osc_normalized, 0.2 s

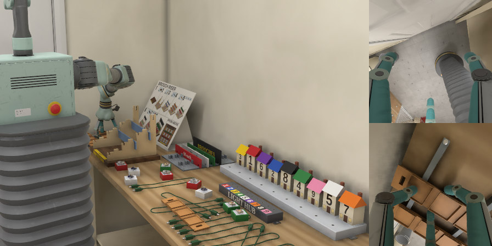R 576 -553 18, 20 -3 -98, -97 15 -20, 63, tips 0 -39 147, 35 20 147, -35 20 146. L 615 70 339, 0 0 -100, 0 -100 0, 142, tips 0 82 147, 71 -41 147, -71 -41 147. Base. Camera -1587 496 666, 79 -57 -24, -58 -81 1

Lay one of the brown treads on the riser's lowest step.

[0.000, 0.000, 0.000, 0.000, 0.000, 0.000, 0.24, 0.000, 0.007, -0.006, -0.012, -0.003, -0.006, 0.007, -0.006, -0.003, 0.000, 0.000, 0.000, 0.000, 0.000, 0.000, -1.00, 0.000, 0.000, 0.000, 0.000, 0.000, 0.000, 0.000, 0.000, 0.000, 0.000, 0.000, 0.000]
